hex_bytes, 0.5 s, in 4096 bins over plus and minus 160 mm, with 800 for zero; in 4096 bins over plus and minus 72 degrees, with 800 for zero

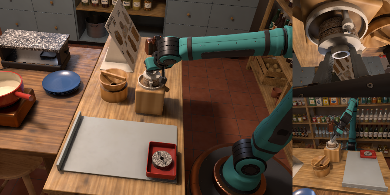R 62 658 971, -22 79 57, -93 0 -37, 31. Camera 860, 3 64 77, 100 -5 0

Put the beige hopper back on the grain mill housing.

7FC7FD80380080080033B
